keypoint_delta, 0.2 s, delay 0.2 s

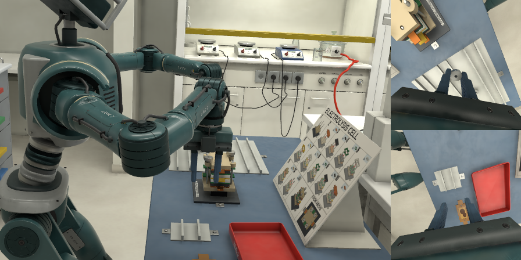R 47 448 1108, 0 100 0, 100 0 3, 42. L 61 493 1590, -1 100 0, -72 -1 69, 24. Base. Camera 619, 2 29 96, 100 -5 0

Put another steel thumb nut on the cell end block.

R500500500500500500500500500 L505471407513500472488500526 B500500500
